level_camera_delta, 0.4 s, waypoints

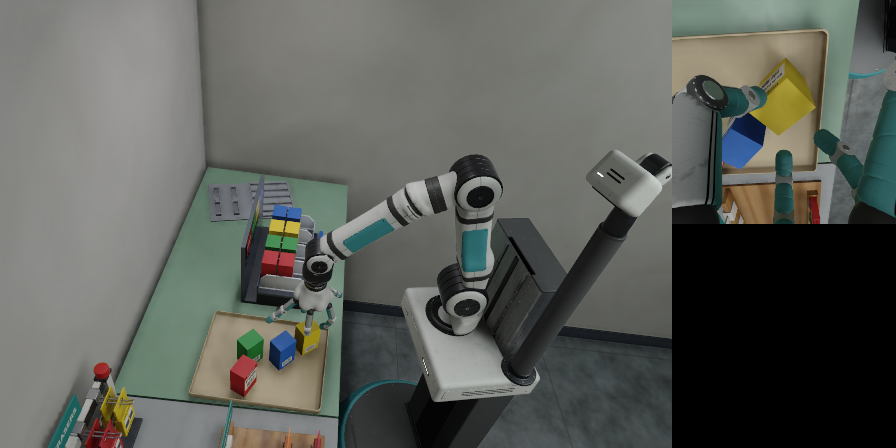R 71 1094 850, 1 100 0, 48 0 -88, 60, tips 0 -37 146, 112 -36 129, 22 31 147, -22 31 147, -109 -36 133. Base. Camera 1228, 9 65 75, 99 -13 0

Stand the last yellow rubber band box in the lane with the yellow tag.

R501503500500484500499t500500500i501500499m500499501r500499501l497499496
